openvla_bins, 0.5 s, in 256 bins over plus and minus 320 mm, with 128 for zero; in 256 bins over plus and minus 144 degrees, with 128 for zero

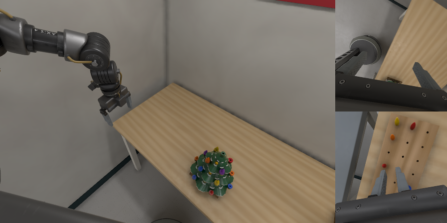R 747 534 509, -8 88 47, -97 -17 16, 22. L -206 10 636, 0 67 74, 52 -63 58, 110. Base. Camera 815, 0 -67 -74

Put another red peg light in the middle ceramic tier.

133 135 125 128 128 128 52 128 128 128 128 128 128 255 128 128 128
